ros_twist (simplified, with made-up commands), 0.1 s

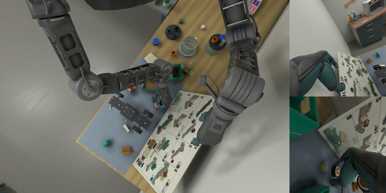R 385 8 14, 24 -54 -81, 91 41 -1, 33, tips 15 14 124, 15 80 125, 6 44 74, -10 40 66. L 537 67 406, 0 0 -100, -82 57 0, 35, tips 15 -12 124, 15 -81 125, 7 -44 74, -10 -40 66. Base. Camera 492 -100 1040, -16 5 -99, 28 96 1

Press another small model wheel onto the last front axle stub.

right_twist: {linear: {x: 0.000, y: 0.000, z: 0.000}, angular: {x: 0.00, y: 0.00, z: 0.00}}
right_gripper: {position: 0.030}
right_thumb: {thumb_x: 0.002, thumb_y: 0.064, thumb_z: 0.000}
right_index: {index_x: 0.001, index_y: -0.064, index_z: 0.000}
right_middle: {middle_x: 0.000, middle_y: 0.000, middle_z: 0.000}
right_ring: {ring_x: 0.000, ring_y: 0.000, ring_z: 0.000}
left_twist: {linear: {x: 0.000, y: 0.000, z: 0.000}, angular: {x: 0.00, y: 0.00, z: 0.00}}
left_gripper: {position: 0.036}
left_thumb: {thumb_x: 0.000, thumb_y: 0.000, thumb_z: 0.000}
left_index: {index_x: 0.000, index_y: 0.000, index_z: 0.000}
left_middle: {middle_x: 0.000, middle_y: 0.000, middle_z: 0.000}
left_ring: {ring_x: 0.000, ring_y: 0.000, ring_z: 0.000}
cmd_vel: {linear: {x: 0.000, y: 0.000}, angular: {z: 0.00}}
